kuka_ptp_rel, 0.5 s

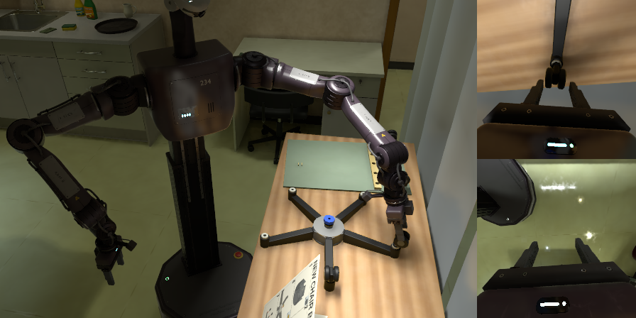R joints 68 79 -119 108 -42 -18 -128, 286 -381 2, 0 0 -100, 86 -50 0, 75. L joints 74 53 -93 53 -59 -11 132, 602 515 115, 23 21 -95, -68 74 0, 52. Torso joints 828. Base. Camera 1351 -314 1127, -77 28 -58, 37 93 -4

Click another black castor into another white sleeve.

R: PTP_REL {A1 -0.12, A2 -0.28, A3 -0.06, A4 -0.34, A5 0.17, A6 0.12, A7 0.00}
L: PTP_REL {A1 -0.23, A2 14.29, A3 2.36, A4 9.74, A5 -4.14, A6 0.88, A7 3.06}
SET_torso({t1 1.2})
